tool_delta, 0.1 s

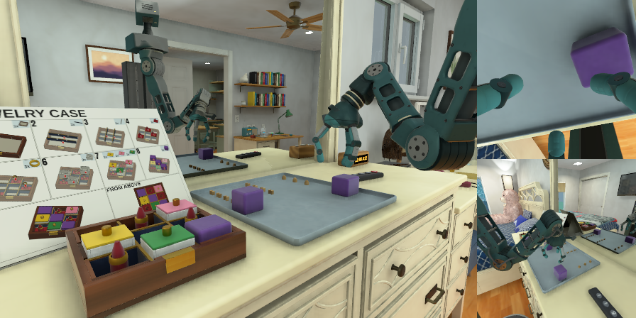R 276 124 742, -13 99 -9, 96 11 -27, 74, tips 0 -45 152, 39 23 152, -39 23 152. Base. Camera 238, 0 15 99, 100 2 0

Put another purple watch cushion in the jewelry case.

R538523504500500511501t500500500i500500500m500500500 B500500500
